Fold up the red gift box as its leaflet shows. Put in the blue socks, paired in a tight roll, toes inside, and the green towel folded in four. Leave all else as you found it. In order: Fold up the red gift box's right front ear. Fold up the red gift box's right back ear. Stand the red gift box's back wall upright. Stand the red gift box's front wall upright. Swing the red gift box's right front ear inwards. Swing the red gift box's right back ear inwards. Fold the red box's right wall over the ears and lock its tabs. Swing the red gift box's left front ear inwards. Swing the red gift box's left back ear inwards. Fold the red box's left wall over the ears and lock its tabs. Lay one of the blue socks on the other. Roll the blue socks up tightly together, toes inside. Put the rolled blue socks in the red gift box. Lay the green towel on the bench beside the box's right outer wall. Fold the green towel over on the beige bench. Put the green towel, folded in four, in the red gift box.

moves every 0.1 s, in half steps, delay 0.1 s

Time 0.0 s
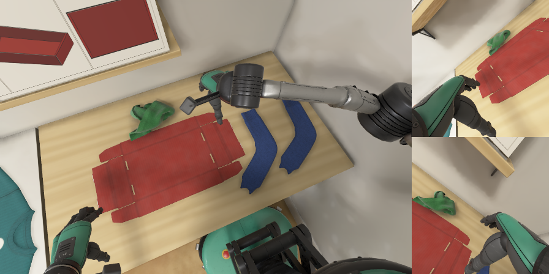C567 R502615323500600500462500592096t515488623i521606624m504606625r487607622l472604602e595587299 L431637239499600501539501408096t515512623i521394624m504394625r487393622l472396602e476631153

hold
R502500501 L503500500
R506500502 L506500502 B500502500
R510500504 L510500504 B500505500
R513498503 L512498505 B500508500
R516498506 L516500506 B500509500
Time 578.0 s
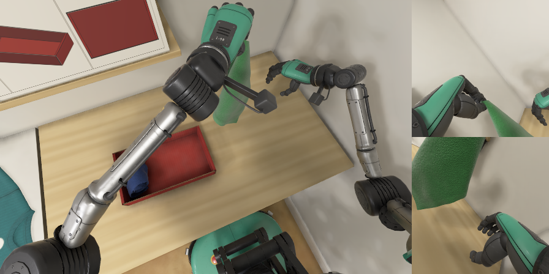C567 R559636356480596519430473566050t515514624i521579625m504579625r487580622l472582610e616634263 L516572337526571565473570434000t514462625i520449626m505449626r488453622l472452609e443584231

R511464499505508504500 L505512531
R511464499505508504500 L505516539
R511464499505508504500 L507518546
R513466501505506504500 L508520549
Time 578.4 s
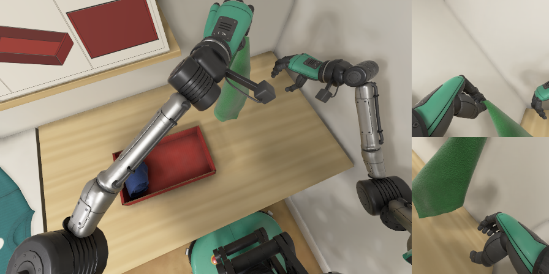C567 R562629356479595523435469569050t515514624i521579625m504579625r487580622l472582610e617633263 L517575343526571565473570434000t514462625i520449626m505449626r488453622l472452609e446584234

R511466499505506504500 L508520552
R511464499505508504500 L506518551
R511464499505508504500 L506518548
R508472499503506503500 L506516542
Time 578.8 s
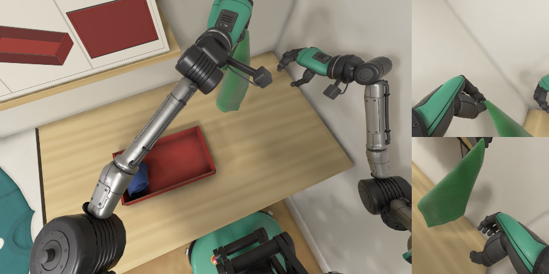C567 R564622356477594527439465571050t515514624i521579625m504579625r487580622l472582610e618633263 L518579354527571565473570434000t514462625i520449626m505449626r488453622l472452609e452583239

R506480500502504501500 L505512536
R503490500 L505510528
L503506521
L501504514
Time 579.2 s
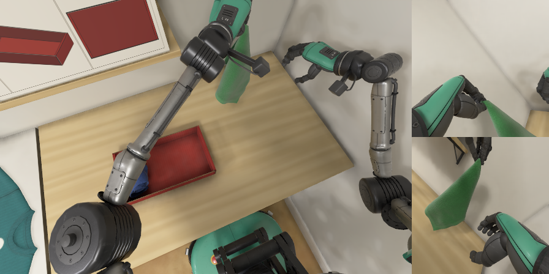C567 R565618356477593529442463572050t515514624i521579625m504579625r487580622l472582610e618632264 L519582362527571565473570434000t514462625i520449626m505449626r488453622l472452609e458582243

L502504507
L504514495500504500500
L507524483500508500500
L509532468499512502500
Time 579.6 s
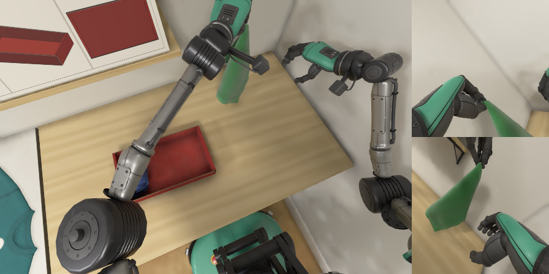C567 R565618356477593529442463572050t515514624i521579625m504579625r487580622l472582610e618632264 L520584363527571565473570434000t514462625i520449626m505449626r488453622l472452609e460582244

L513538458496516502500e470500482
L517536451496518502500e467490479
L518530446495520503500e466484478
L517526441495522503500
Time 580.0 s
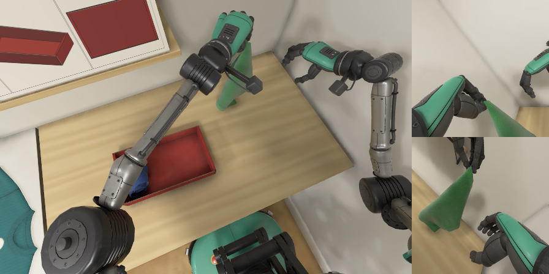C567 R565618356477593529442463572050t515514624i521579625m504579625r487580622l472582610e618632264 L522591356532573561465569436000t514462625i520449626m505449625r488453622l472452609e454583240

L514526441492522503500
L514526441492520503500
L513528442493520505500
L513534445493518505500
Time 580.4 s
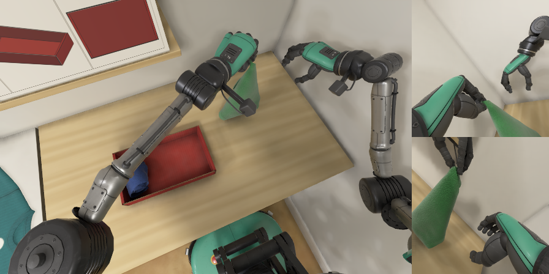C567 R565618356477593529442463572050t515514624i521579625m504579625r487580622l472582610e618632264 L526597344539576552455565439000t514462625i520449626m505449625r488453622l472452609e448581236

L512538450493516505500
L514540451493514505500
L511544451493514505500
L512546452493514505500
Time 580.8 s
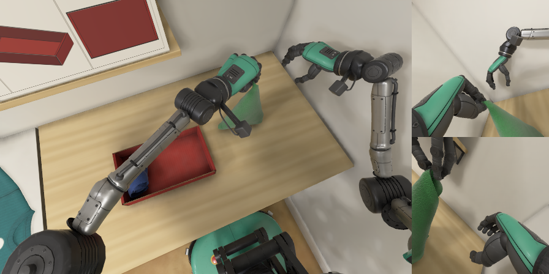C567 R565618356477593529442463572050t515514624i521579625m504579625r487580622l472582610e618632264 L529605333541579545446561442000t514462625i520449626m505449625r488453622l472452609e444584232

L510548455495512506500
L510546455495512506500
L510546455495510506500e491510486
L511548457493508505500e491504486
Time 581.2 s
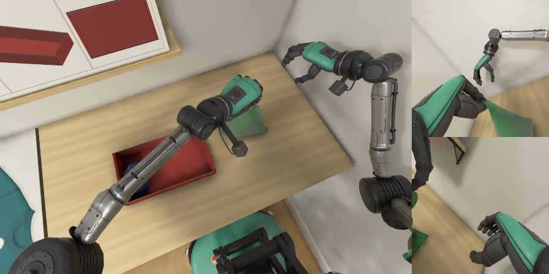C567 R565618356477593529442463572050t515514624i521579625m504579625r487580622l472582610e618632264 L531614324542583538439556445000t515462625i520449626m505450625r488453622l472452609e442589229

L511548457495504506500
L511550457495504506500
L511548457495504506500
L511550457495504506500
